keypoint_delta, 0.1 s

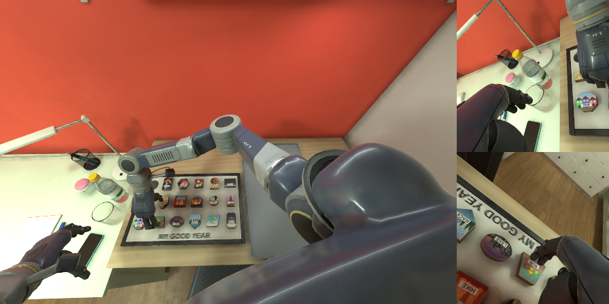R -270 610 186, 0 99 14, 2 14 -99, 73, tips 15 7 124, 23 95 125, 7 95 125, -10 40 66, -21 39 60. L -384 486 43, 1 100 0, 51 0 -86, 96, tips 15 12 123, 21 -106 124, 4 -106 125, -13 -107 122, -28 -104 102. Base. Head -31 52. Camera 672, 0 79 62, 100 0 0

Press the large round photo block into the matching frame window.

R533493522509503491494499505t500500500i501492500m500492500r500500500l500500500 L502499499499500500498500500 B500500500
